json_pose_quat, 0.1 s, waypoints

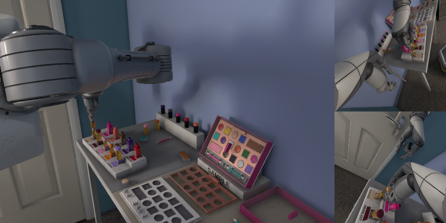R 478 332 120, 1 1 -100, 37 93 2, 6, tips 16 34 134, 17 64 136, 7 49 67, -11 47 60. L 524 501 161, 0 0 -100, -56 83 0, 14, tips 15 -29 135, 17 -73 135, 7 -47 80, -11 -43 71. Camera -79 -683 614, 64 66 -39, 71 -71 -3
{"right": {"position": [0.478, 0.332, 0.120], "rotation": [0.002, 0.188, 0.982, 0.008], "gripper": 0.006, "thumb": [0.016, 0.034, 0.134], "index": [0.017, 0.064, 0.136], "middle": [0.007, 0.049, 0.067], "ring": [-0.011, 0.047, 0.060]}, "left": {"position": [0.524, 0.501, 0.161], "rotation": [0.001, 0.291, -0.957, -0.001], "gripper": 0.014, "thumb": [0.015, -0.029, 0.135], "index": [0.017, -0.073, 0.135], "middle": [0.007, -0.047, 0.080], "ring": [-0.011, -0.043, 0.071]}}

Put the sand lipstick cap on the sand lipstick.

{"right": {"position": [0.478, 0.332, 0.100], "rotation": [-0.001, 0.192, 0.981, -0.003], "gripper": 0.000, "thumb": [0.018, 0.050, 0.128], "index": [0.020, 0.047, 0.129], "middle": [0.007, 0.048, 0.069], "ring": [-0.011, 0.046, 0.061]}, "left": {"gripper": 0.015, "index": [0.016, -0.073, 0.135]}}
